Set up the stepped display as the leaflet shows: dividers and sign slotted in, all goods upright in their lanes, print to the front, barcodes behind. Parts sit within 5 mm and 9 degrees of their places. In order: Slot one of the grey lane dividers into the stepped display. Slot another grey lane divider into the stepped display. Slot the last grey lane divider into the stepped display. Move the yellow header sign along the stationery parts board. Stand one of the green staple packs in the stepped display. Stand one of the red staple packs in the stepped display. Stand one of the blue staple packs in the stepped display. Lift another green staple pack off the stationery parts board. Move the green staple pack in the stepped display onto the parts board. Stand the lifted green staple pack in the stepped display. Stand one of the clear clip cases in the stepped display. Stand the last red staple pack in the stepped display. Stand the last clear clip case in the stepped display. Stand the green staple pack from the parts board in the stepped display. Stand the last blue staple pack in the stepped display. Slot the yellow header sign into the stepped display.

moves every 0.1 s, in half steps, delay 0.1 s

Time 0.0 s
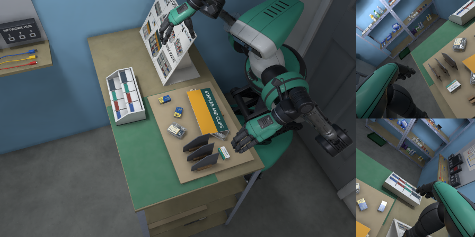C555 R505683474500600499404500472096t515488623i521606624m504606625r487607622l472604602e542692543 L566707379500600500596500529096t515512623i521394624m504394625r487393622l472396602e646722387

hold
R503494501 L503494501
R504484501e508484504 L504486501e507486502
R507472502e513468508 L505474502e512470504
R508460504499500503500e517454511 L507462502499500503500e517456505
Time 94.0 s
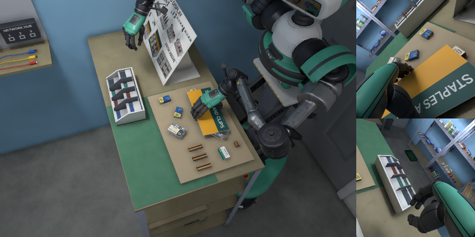C555 R460717503500600500438500422017t515531624i523563625m507563625r490540566l479538559e541661573 L537757445499600494596503526096t515520619i521388621m504393625r487391621l472399604e582698372

Lt500501500m500505500r500503500
Lt500498501i500502501m500499500r500501500l500498499
Lt500493503i500504502m500499501r500501500
Li500504502
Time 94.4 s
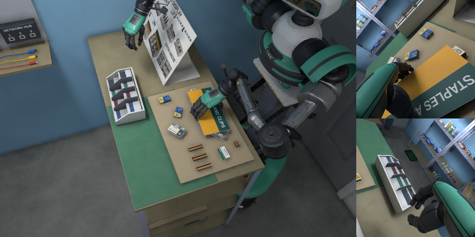C555 R460717503500600500438500422017t515531624i523563625m507563625r490540566l479538559e541661573 L537757445499600494596503526096t515523617i521387620m504397625r487395621l472399604e582698372

Li500503501m500503500r500502501
Lt499497501i500503501m500504500r500504501
hold
Lt498497501
L500496500
L500482500
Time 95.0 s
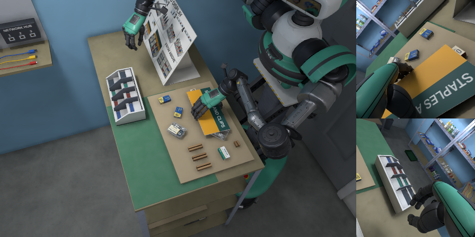C555 R460717503500600500438500422017t515531624i523563625m507563625r490540566l479538559e541661573 L537757445499600494597503526096t516519619i521390621m504396625r487394621l472398604e582698371

L499464498
L499456485500496500500
L498458469502494499500
L494472441502490499500e536474458
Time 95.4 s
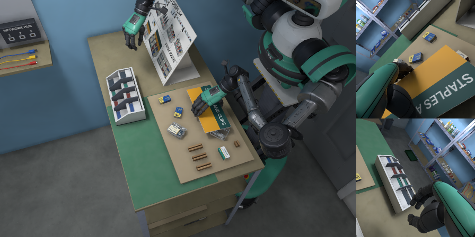C555 R460717503500600500438500422017t515531624i523563625m507563625r490540566l479538559e541661573 L537751444499600494596503527096t516519619i521390622m504396625r487394621l472398604e582696370

L490486412502484499500e555474446
L491494395504480501500e573478442
L490498387504480501500e581480446
L489498385502480499500e578480456
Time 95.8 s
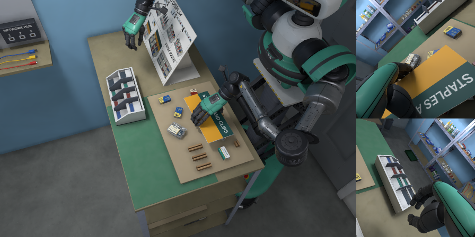C555 R460717503500600500438500422017t515531624i523563625m507563625r490540566l479538559e541661573 L535747427499600496593502537096t516519619i521390622m504396625r487394621l472398604e593691360

L487498386502480499500e576480463
L487498386501478502500e575482467
L490500387501478502500e568484476
Re500506500 L489502391501480502500e556486484
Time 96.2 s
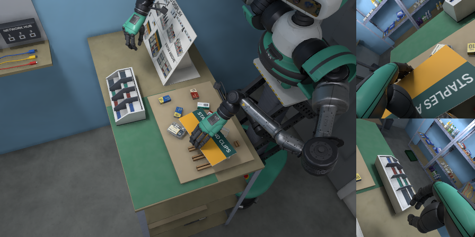C555 R460717503500600500438500422017t515531624i523563625m507563625r490540566l479538559e541661573 L532747403500600498586501550096t516519619i521390622m504396625r487394621l472398604e610687351

L491506401501482502500
L494518428501486502500
L497526455501492502500t498498501i500501501r501504501
L499524479
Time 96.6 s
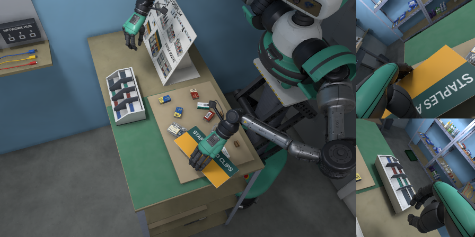C555 R460717503500600500438500422017t515531624i523563625m507563625r490540566l479538559e541662573 L530749382499600499579501561096t516519619i521390622m504396625r487394621l472398604e620685349

L500518494
L501510502
hold
hold
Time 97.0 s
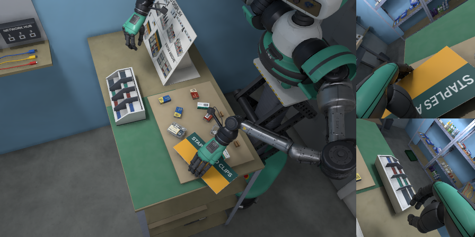C555 R460717503500600500438500422017t515531624i523563625m507563625r490540566l479538559e541662573 L530753380499600499578502562096t515520619i521390622m504396625r487394621l472398604e620686349

hold
L499506498498510501500
L499514498497520503500
L501516497499516503500
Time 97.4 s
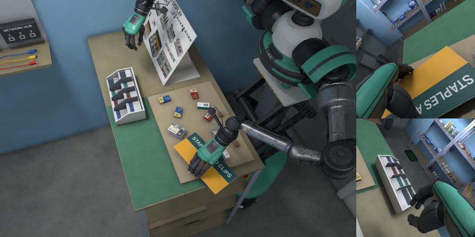C555 R460717503500600500438500422017t515531624i523563625m507563625r490540566l479538559e541662573 L530754379498600498581503558096t515520619i521390622m504396625r487394621l472398604e621686349

L502512499
hold
hold
hold
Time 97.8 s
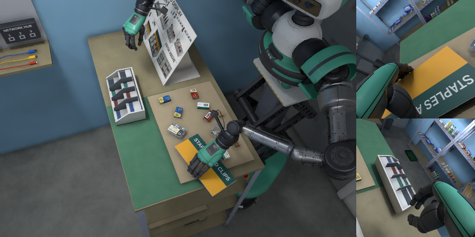C555 R460717503500600500438500422017t515531624i523563625m507563625r490540566l479538559e541662573 L530756379497600498584504554096t515520619i521390622m504396625r487394621l472398604e622687349

L500502500
L500504500
L500506500500502500500
L500508500
L500498500t500497501i500501500
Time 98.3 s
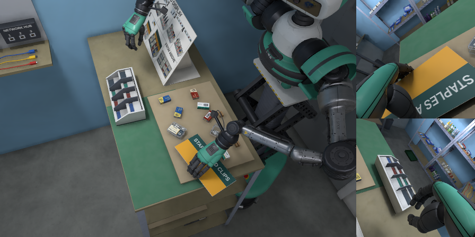C555 R460717503500600500438500422017t515531624i523563625m507563625r490540566l479538559e541662573 L530757379497600498584504554096t515520619i521390622m504396625r487394621l472398604e622687349

hold
L500498500
hold
hold
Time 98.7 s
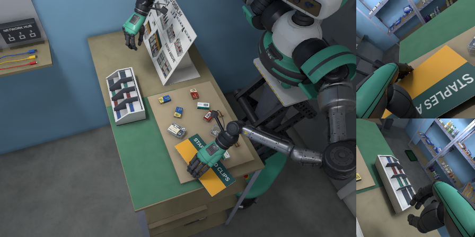C555 R460717503500600500438500422017t515531624i523563625m507563625r490540566l479538559e541662573 L530757379497600498584504553096t516520619i521390622m504396625r487394621l472398604e622687349

hold
Lt497497501
Lt499499500m500501500r500502501
Lt501500500i500499500m500499500r500499500
Lt501501499i500499499l500499500
Lt500501499i500498499m500498500r500498500l500498499
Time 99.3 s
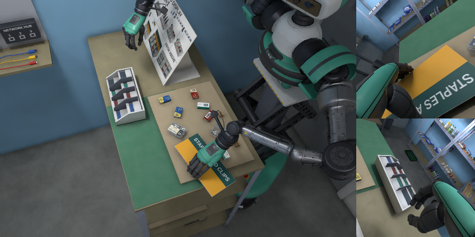C555 R460717503500600500438500422017t515531624i523563625m507563625r490540566l479538559e541662573 L530757379497600498584504553096t516521618i521389622m504395625r487394621l472398604e622687349

Lt498502499i500497498m500498500r500498499
Lt499503499i500496498m500496499r500497499l500497498
L502500499t502506496i500493495m500488493r500492495l500490492
Lt501504498i500495497r500492495
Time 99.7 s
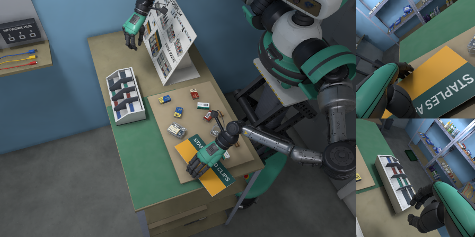C555 R460717503500600500438500422017t515531624i523563625m507563625r490540566l479538559e541662573 L530757379497600498584504553096t516525616i521385618m504389623r487389619l472394601e623687349

Lt499500499i500497498m500491494r500492495l500492494
Lr500494497
L500488500r500497498l500496497
L500468500l499496497
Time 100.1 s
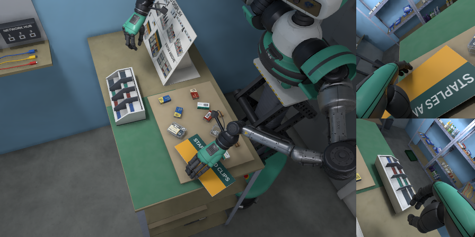C555 R460717503500600500438500422017t515531624i523563625m507563625r490540566l479538559e541662573 L530757379497600498584504553096t515526615i521382617m504381617r487381614l472388597e623687349

L500452500l499496497
L498446501
L500454500l500499499
L500468500
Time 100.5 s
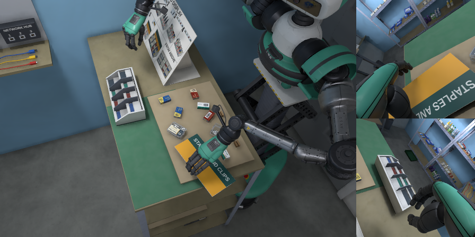C555 R460717503500600500438500422017t515531624i523563625m507563625r490540566l479538559e541662573 L530747379497600498584504553096t515525615i521382617m504380617r487380614l472384593e624685348

L500482500
hold
hold
L500500500
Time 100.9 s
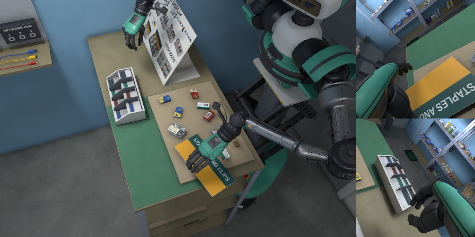C555 R460717503500600500438500422017t515531624i523563625m507563625r490540566l479538559e541662573 L530744379497600498585504553096t515525615i521382617m504380617r487380614l472384593e625684348

Lt500499500m500502501
Lt500497503i498504503m500520503r500510504l500502502
Lt503493505i496508505m500556491r500547501l501522512
Lt501490506i495511506m502567467r502573475l505560506
Lt499490505i496509505m503548461r503561456l507572476
Lm502520469r503528455l505548455
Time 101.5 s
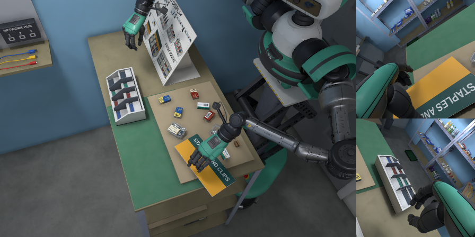C555 R460717503500600500438500422017t515531624i523563625m507563625r490540566l479538559e541662573 L530744379497600498584504553084t516517621i516390622m505446597r488446602l475430605e625684348

Lm501505486l503516463
Lm500501493l501501487
Ll500500496
L499498504499502498500t500497501i500503501r500500499
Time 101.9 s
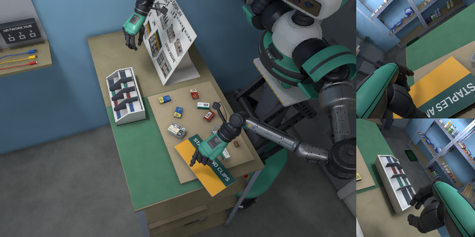C555 R460717503500600500438500422017t515531624i523563625m507563625r490540566l479538559e541662573 L530744379497600498585504553071t515513623i515396624m506456575r490460568l479461562e625684348

L498494520500514489500t500491501i500509501r500500499
L496488536501526478500t500489501i500512501l501500499
L495486546502534470500t500488501i500509500
L494488555503540467500t500488500i500505498
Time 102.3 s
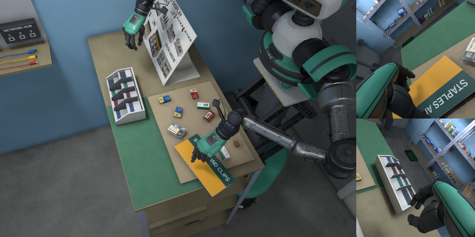C555 R460717503500600500438500422017t515531624i523563625m507563625r490540566l479538559e541662573 L530743383505600498589497545058t515504624i515406627m506456574r490460566l478461560e621683348

L495492557504544469500t500488500i500507499e445488511
L495496557505544471500t500489500i500511500
L496500554507544472500t500489500i500512500
L497500556510544473500t500497500i500504500r500500499l500500499
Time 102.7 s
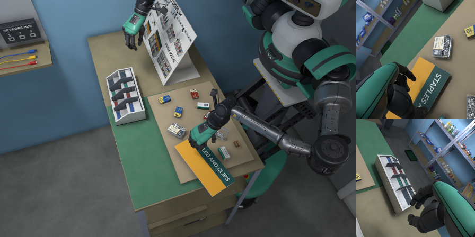C555 R460717503500600500438500422017t515531624i523563625m507563625r490540566l479538559e541662573 L530741395527596496595474516038t515490625i515416625m506456574r490460566l479461560e609681351

L497500556510546475500t500501500i500501500r500500499l500499500
L497500558513548476500t500498500i500502500r499500500
L497500558516546479500r500500501
L498500556517546481500t500499500i500502500
